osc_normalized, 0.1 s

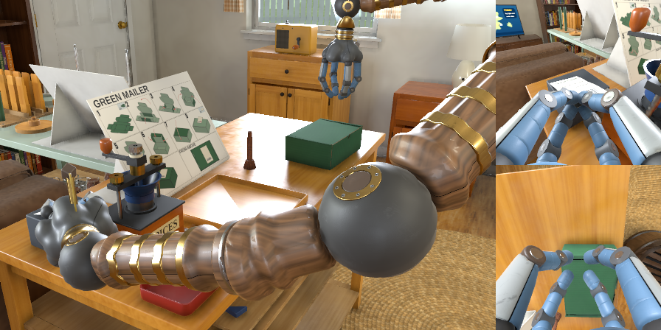R 683 -534 172, 3 0 -100, -64 77 -2, 30, tips 0 -25 179, 25 0 179, 0 25 179, -25 0 179. L 868 455 105, 80 -55 -21, -28 -67 69, 2, tips 0 11 178, 11 0 179, 0 -11 179, -11 0 179. Base. Camera 167 997 537, 46 -81 -37, -87 -49 0

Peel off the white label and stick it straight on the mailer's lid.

[0.002, -0.001, -0.002, 0.000, 0.000, 0.000, 0.70, 0.000, 0.000, 0.000, 0.000, 0.000, 0.000, 0.000, 0.000, 0.000, 0.000, 0.000, 0.000, -0.019, 0.069, 0.065, 0.000, 0.007, -0.007, 1.00, 0.000, 0.000, 0.000, 0.000, 0.000, 0.000, 0.000, 0.000, 0.000, 0.000, 0.000, 0.000, 0.000, 0.000, 0.000]
